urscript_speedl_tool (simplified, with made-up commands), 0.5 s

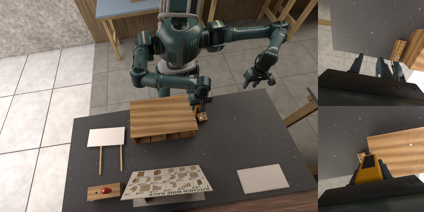R 147 810 425, 0 100 -2, -99 -1 -16, 42. L 444 787 538, 0 100 0, -99 0 -11, 44. Base. Camera 1105, -7 87 48, 100 8 0

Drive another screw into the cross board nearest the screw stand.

right: speedl(in_tool([-0.001, 0.000, -0.022, 0.00, 0.01, -0.11]), a=5)
right: rq_move(180)
left: speedl(in_tool([-0.010, 0.115, 0.060, 0.09, 0.28, -0.29]), a=5)
left: rq_move(147)
set_base([0.000, 0.000, 0.000])
